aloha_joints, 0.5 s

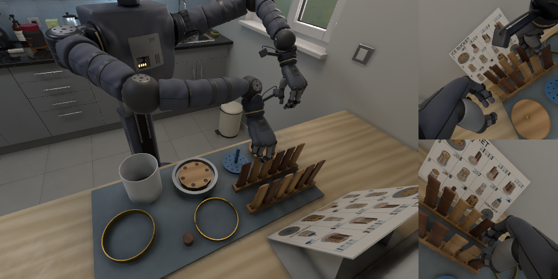R joints 84 -3 -93 67 49 -86 94, 623 73 1061, 0 0 -100, 94 -35 0, 18, tips 15 31 124, 23 63 126, 6 63 126, -10 40 66, -21 39 59. L joints -51 121 42 105 91 -38 23, 569 293 1143, 0 0 -100, -94 35 0, 17, tips 15 -31 124, 24 -63 126, 6 -63 126, -10 -40 66, -22 -39 60. Torso joints 819. Base. Camera 802 -388 1530, -50 55 -67, 72 70 5
[-0.893, 2.116, 0.740, 1.825, 1.594, -0.666, 0.407, 0.18, 0.015, -0.031, 0.124, 0.024, -0.063, 0.126, 0.006, -0.063, 0.126, -0.010, -0.040, 0.066, -0.022, -0.039, 0.060, 1.471, -0.051, -1.632, 1.168, 0.853, -1.505, 1.633, 0.18, 0.015, 0.031, 0.124, 0.023, 0.063, 0.126, 0.006, 0.063, 0.126, -0.010, 0.040, 0.066, -0.021, 0.039, 0.059, 0.819, 0.000, 0.000, 0.000]

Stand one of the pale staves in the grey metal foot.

[-0.892, 2.116, 0.740, 1.826, 1.593, -0.666, 0.407, 0.18, 0.015, -0.031, 0.124, 0.023, -0.063, 0.126, 0.006, -0.063, 0.126, -0.010, -0.040, 0.066, -0.021, -0.039, 0.060, 1.411, -0.068, -1.656, 1.128, 0.808, -1.466, 1.655, 0.14, 0.015, 0.034, 0.125, 0.023, 0.058, 0.126, 0.006, 0.058, 0.126, -0.010, 0.040, 0.066, -0.021, 0.039, 0.060, 0.819, 0.000, 0.000, 0.000]
